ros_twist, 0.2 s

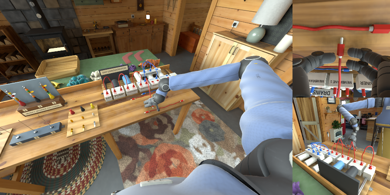R 723 -242 29, 54 -2 -84, 0 100 -2, 23, tips 0 -24 158, 15 22 160, -15 22 160. Base. Head -16 46. Camera 119 -14 761, 67 -20 -71, -28 -96 0

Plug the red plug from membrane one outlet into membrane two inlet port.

twist: {linear: {x: 0.010, y: -0.001, z: -0.019}, angular: {x: 0.00, y: 0.00, z: 0.00}}
gripper: {position: 0.015}
thumb: {thumb_x: 0.000, thumb_y: 0.000, thumb_z: 0.000}
index: {index_x: 0.000, index_y: -0.005, index_z: 0.000}
middle: {middle_x: 0.000, middle_y: -0.005, middle_z: 0.000}
cmd_vel: {linear: {x: 0.000, y: 0.000}, angular: {z: 0.00}}
head: {pan: 0.00, tilt: 0.00}
